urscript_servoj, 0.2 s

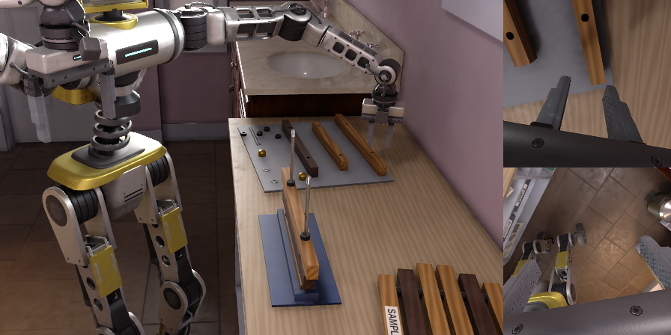R joints -7 124 29 111 -52 95 -147, 336 -322 437, 0 0 -100, 0 -100 0, 110. L joints 90 67 -120 56 -75 66 99, 427 585 107, -2 4 -100, 92 40 -1, 37. Torso joints 465. Base. Camera 1054 -799 778, -55 70 -46, 78 62 1
servoj([-0.1176, 2.1567, 0.5074, 1.9286, -0.8989, 1.6584, -2.5646]) # right
rq_move(0) # right
servoj([1.5703, 1.1774, -2.0875, 0.9819, -1.3100, 1.1593, 1.7362]) # left
rq_move(169) # left
set_torso([0.465])
set_base([0.000, 0.000, 0.0000])

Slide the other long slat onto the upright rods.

servoj([1.5489, 1.1922, -2.0784, 0.9364, -1.2752, 1.1608, 1.8335]) # left
set_base([0.000, 0.000, -0.0001])
